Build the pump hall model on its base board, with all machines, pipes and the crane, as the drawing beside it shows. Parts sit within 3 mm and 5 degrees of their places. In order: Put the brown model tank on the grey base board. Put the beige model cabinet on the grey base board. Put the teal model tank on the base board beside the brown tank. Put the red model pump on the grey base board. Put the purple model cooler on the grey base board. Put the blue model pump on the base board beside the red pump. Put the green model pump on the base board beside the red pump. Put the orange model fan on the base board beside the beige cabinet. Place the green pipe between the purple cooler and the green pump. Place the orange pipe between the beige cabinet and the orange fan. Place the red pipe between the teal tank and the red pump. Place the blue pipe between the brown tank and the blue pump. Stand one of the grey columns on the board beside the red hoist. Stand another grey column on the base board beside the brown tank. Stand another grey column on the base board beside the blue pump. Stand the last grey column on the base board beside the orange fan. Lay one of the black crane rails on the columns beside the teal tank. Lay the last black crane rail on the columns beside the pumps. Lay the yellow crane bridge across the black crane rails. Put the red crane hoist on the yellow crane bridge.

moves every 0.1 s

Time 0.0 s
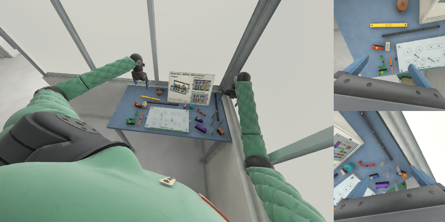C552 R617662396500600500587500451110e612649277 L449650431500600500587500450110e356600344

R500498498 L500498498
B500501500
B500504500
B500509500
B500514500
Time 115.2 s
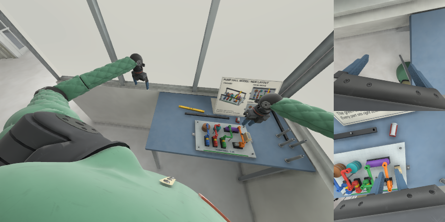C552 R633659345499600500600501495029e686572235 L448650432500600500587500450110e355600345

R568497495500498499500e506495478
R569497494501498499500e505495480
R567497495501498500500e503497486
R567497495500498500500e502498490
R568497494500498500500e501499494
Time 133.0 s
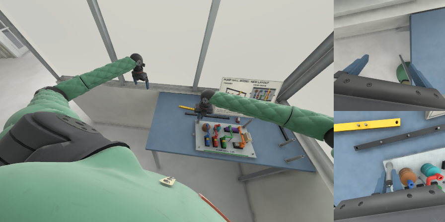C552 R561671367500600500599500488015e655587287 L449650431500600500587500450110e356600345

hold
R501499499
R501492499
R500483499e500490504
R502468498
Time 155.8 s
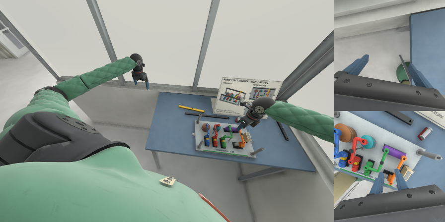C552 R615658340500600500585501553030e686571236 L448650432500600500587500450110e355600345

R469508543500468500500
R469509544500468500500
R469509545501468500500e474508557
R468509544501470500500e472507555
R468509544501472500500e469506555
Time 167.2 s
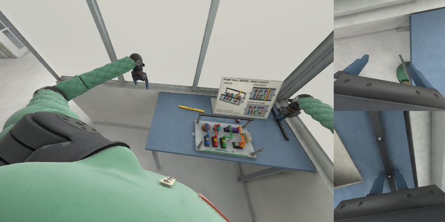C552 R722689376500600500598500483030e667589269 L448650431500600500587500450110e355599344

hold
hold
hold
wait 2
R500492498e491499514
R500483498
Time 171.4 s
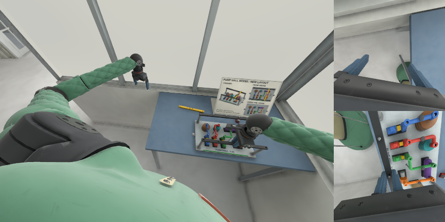C552 R596656312500600500512500599015e687572229 L448650432500600500587500450110e356600345

hold
hold
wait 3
R500499499
hold
R501499499
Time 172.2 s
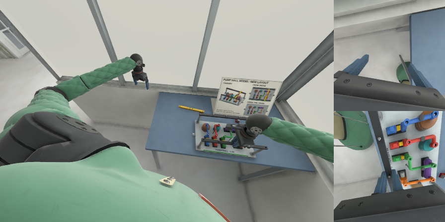C552 R596656312500600500512500599015e687572229 L448651432500600500587500450110e356600345

R501499499
hold
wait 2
R500499499
R499501500500499499500
R499503500
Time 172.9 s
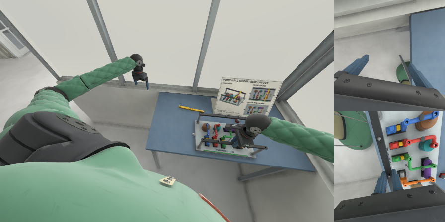C552 R596657312500600500511500599015e687572230 L448651432500600500587500450110e356600345

R500504499
R501504498
R501504498
R500505499
R500503499
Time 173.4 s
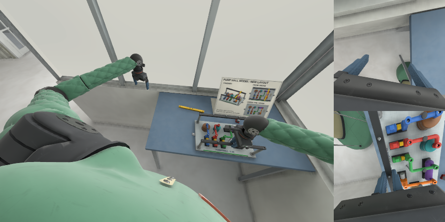C552 R596660312500600500512500599015e687574230 L448650432500600500587500450110e356600345

R500501499
hold
R500499498
hold
R500499498500500500515
R500499499500500500511
hold
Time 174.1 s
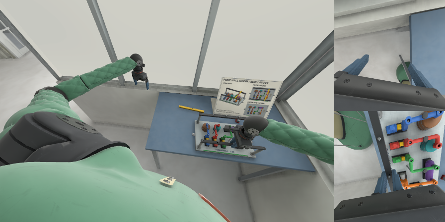C552 R596660312500600500512500599016e687574230 L448651432500600500587500450110e356600345

hold
hold
hold
R501494498
R500485499
R496476509
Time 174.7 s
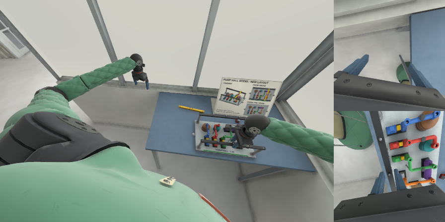C552 R596657313500600500512500599026e687573230 L448651432500600500587500450110e356600345

R488472525500501500500e494488533
R480475542500502500504
R475485552500503500500
R474495556500503500503
R474499556500503500500e474506560
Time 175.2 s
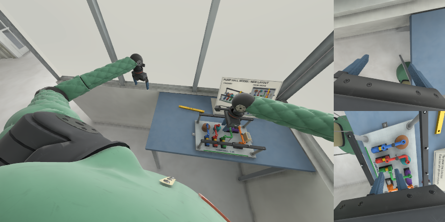C552 R585649337500600499516501599029e680570253 L448651432500600500587500450110e356600345

R474500554500503500500e472506557
R474500554501504500500e470504555
R473500556501504500503
R473500557501504500500
R473500557501504500500
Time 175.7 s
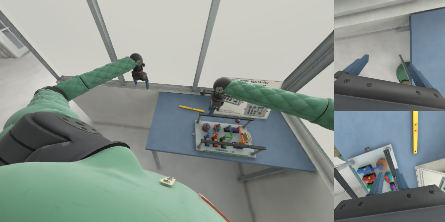C552 R571649366500600499522501597032e665572280 L448650432500600500587500450110e356600345

R473500556501503500500
R473502556501503500500e457508546
R474506555501503500500e455507544
R477515551e454513540
R479529545501502500500e455520534
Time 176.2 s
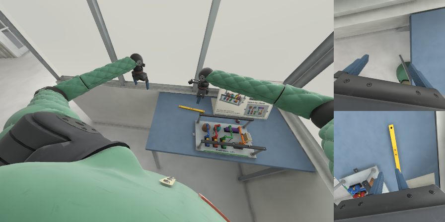C552 R557654394500600499527501596032e644576301 L449650431500600500587500450110e356600344

R485542534e460527525
R491550520e468532515
R497548508e477530508
R501536501e485523503
R502524499e488516503
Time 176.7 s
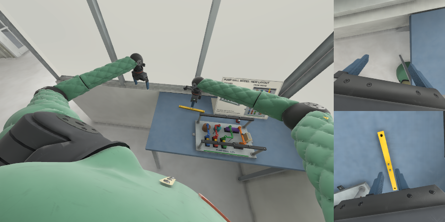C552 R554676402500600499528501596032e632588307 L449650431500600500587500450110e356600344

R501515498
R500509498
R500505499
R500503499
hold
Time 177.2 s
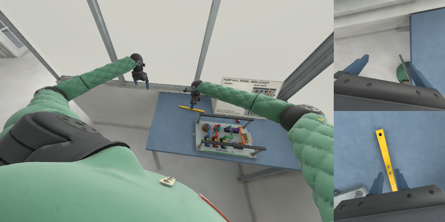C552 R553681402500600499528500596032e631590307 L449650431500600500587500450110e356600344

hold
hold
R502508498
R504516497501499500500
R503519497
R502513499
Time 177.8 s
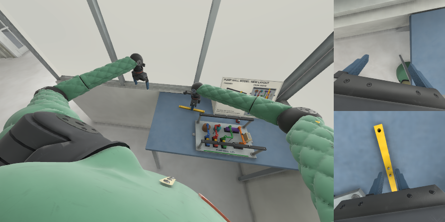C552 R555686402500600500527500596032e630594306 L449650431500600500587500450110e356600344

R500507499
R500503498500500500476
hold
hold
hold
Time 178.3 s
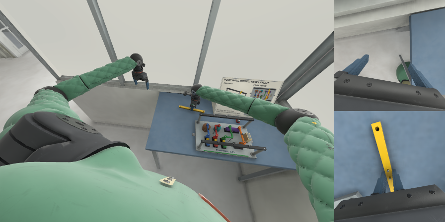C552 R554689402500600500527500596017e630595306 L449650431500600500587500450110e356600344

R501499499
hold
R500498499
R500492499
R500484499
R501468499e501485505
R501455498e505478504
